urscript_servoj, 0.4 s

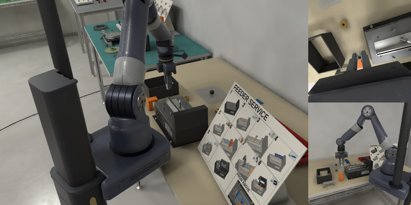R joints -30 40 90 0 50 52, 452 223 975, 1 1 -100, -39 -92 -1, 17. Torso joints 582. Base. Camera -449 -792 1629, 54 69 -48, 75 -66 -10
servoj([-0.5159, 0.6906, 1.5744, 0.0041, 0.8677, 0.9151])
rq_move(216)
set_torso([0.582])
set_base([0.000, 0.000, 0.0000])

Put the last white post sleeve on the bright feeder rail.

servoj([-0.3634, 0.4934, 1.8105, 0.0027, 0.8340, 0.7633])
rq_move(255)
set_base([0.000, 0.000, 0.0003])
